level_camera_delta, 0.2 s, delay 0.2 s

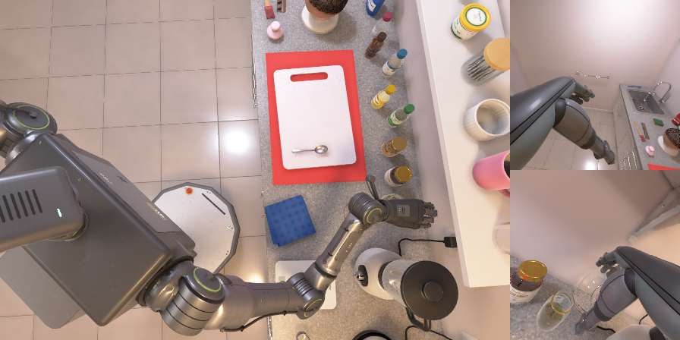R 518 1060 56, 41 91 -4, 91 -41 -4, 114, tips 18 -14 146, 25 128 146, 4 121 149, -16 118 146, -33 115 126. L -405 540 558, 56 76 33, 43 8 -90, 114, tips 18 13 147, 25 -124 148, 5 -124 149, -15 -125 145, -33 -123 122. Camera 2133, 1 98 18, 100 -1 0

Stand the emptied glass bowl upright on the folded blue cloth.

R449499494536485509491t497542505i496484504m503469499r501494501l500500500 L500500500500500500500
